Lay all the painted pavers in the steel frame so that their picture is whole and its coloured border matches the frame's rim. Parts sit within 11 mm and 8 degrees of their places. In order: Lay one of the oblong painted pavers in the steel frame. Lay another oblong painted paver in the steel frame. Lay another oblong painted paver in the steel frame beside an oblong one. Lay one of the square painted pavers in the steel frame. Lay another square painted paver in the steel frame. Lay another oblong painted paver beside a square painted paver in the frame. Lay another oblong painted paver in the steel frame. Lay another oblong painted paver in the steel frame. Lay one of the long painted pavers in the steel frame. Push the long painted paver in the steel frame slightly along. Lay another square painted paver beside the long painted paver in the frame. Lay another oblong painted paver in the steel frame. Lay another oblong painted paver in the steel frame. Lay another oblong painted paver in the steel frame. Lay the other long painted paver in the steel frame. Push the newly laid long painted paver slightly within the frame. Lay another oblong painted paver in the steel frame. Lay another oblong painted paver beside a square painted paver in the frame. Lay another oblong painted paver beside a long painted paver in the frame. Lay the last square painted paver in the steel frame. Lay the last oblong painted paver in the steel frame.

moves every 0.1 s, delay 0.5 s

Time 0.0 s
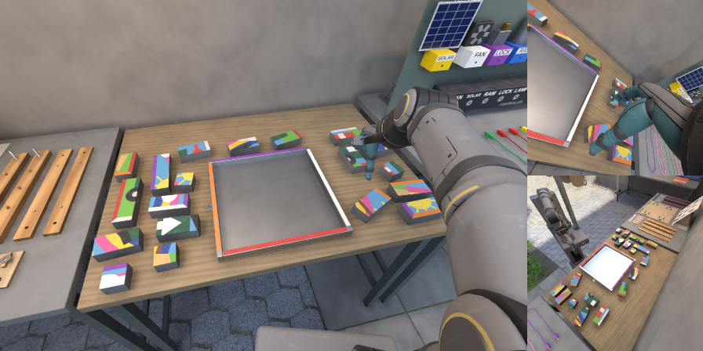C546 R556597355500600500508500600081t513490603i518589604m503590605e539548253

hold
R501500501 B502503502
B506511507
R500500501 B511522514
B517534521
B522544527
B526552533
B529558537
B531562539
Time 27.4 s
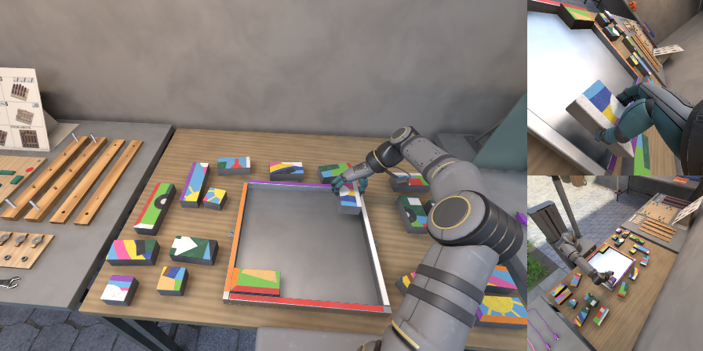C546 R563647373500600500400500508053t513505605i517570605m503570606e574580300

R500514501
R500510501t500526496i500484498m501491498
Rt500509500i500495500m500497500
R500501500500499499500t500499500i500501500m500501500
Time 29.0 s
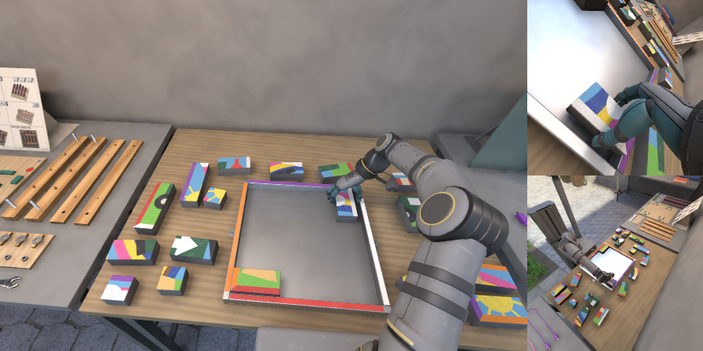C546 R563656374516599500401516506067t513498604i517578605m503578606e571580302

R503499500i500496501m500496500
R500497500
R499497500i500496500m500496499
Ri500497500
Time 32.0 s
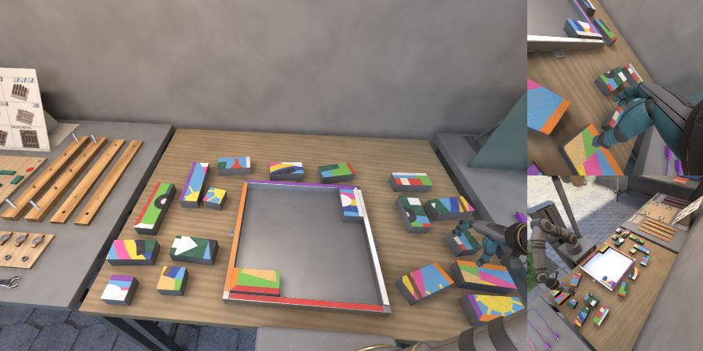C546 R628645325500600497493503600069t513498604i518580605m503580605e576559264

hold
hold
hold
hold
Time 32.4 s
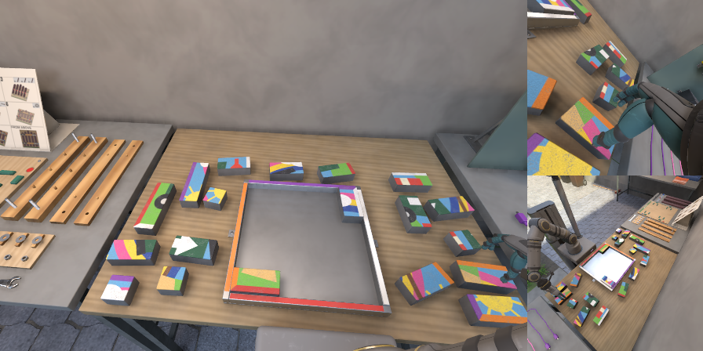C546 R637645317500600500515500599069t513498604i518580605m503580605e576559261

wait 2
R500504500
R500510499500501500500
R501519498
R501526498
R501530499
R500531500t500503500i500497500m500497500
R500526500t500504500i500498500m500498500
R500520500t500513501i500492501m500495501
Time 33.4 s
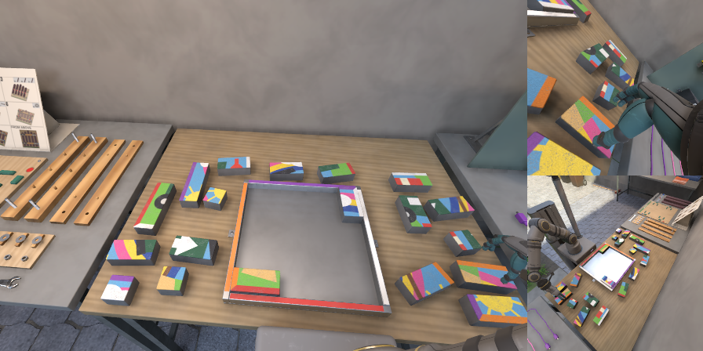C546 R637645317500600500515500599069t513498604i518580605m503580605e576559260

R500512500t500504500i500496500m500495501
Rt500499500i500496500m500495501
Ri500498500m500495500
Ri500496500m500495500
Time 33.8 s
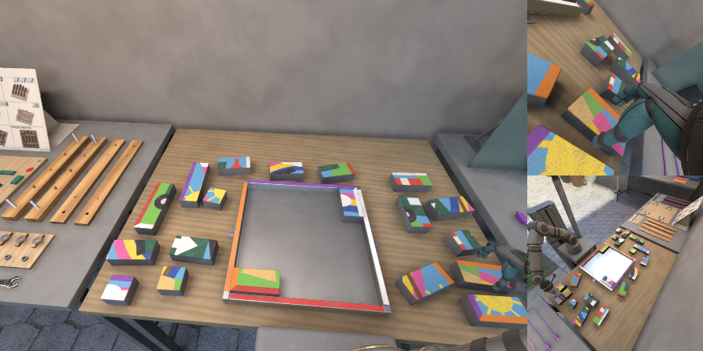C546 R638653316500600500516500599069t513499604i518580605m503580605e580562260

Rm500500499
Rt500501500i500501500m500499500
Rt500514500i500494500m500495499
Rt501526498i499485499m500491499
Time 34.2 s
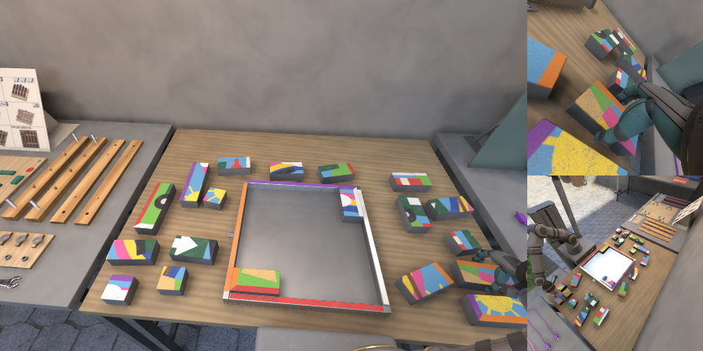C546 R638660316500600500516500599058t513504605i518574606m503574606e583565260

Rt502532495i499480497m500488498
R500498501
R500493501t502531494i500479496m500487497
R499486501i500480497
R493475501501498500500
R483466502501495500500
R464461505500489500500
R445463508500483500500
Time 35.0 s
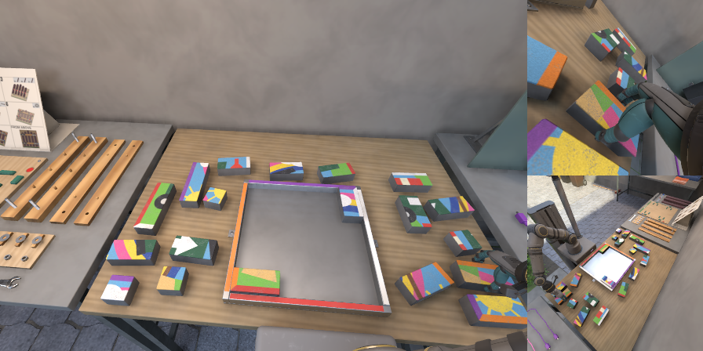C546 R638660316500600500516500599053t513506605i517571606m503571605e583565260

R429473510500477500500
R420483510500474500500
R417492511500472500500
R415496511499472501500
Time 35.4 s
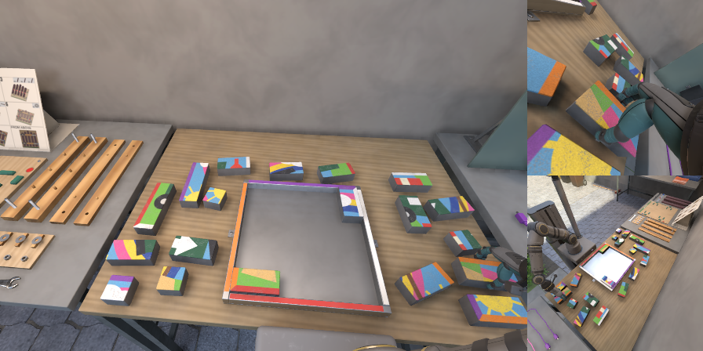C546 R636654316500600500514500599053t513505605i518570606m503571605e579562259

R415499511499472501500
R414499511500472501500
R415499511500472501500
R415498511500472501500
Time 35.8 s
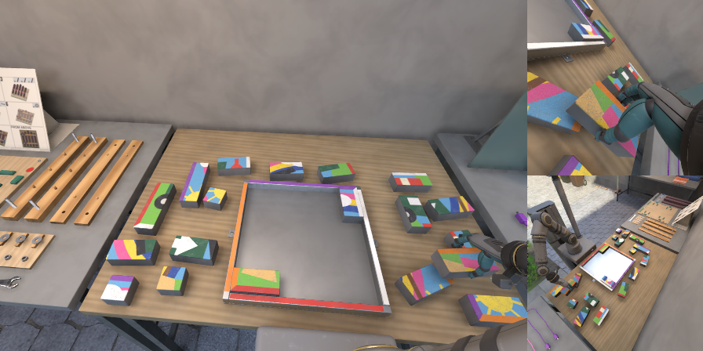C546 R616645319500600501492499600053t513505605i518570606m503571605e566554259

R415498511500472501500
R415498511500472500500
R415499511500472500500
R415499511500472501500
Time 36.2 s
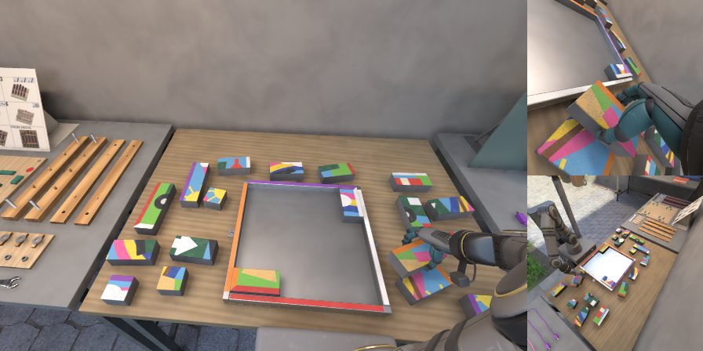C546 R592644322500600500465500594053t513505605i518570606m503571605e554549261

R416498511500473501500
R416498511500473501500
R416498511500473501500
R415498511500472501500e527504524
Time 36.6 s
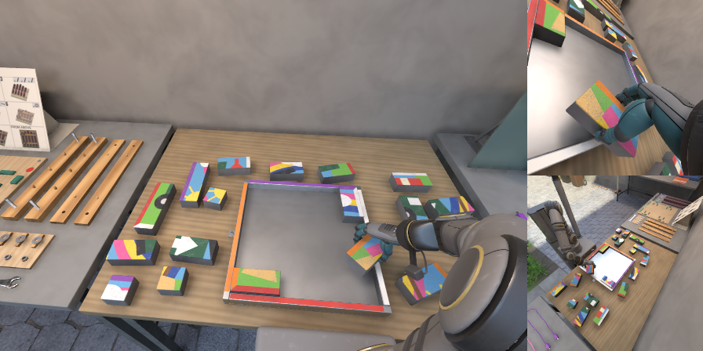C546 R561644327500600500434500576053t513506605i518570606m503571605e542548262

R417497511500473501500e534509534
R422496511501474501500e532513542
R436497509501479501500e520515540
R452498507501485501500e509513534
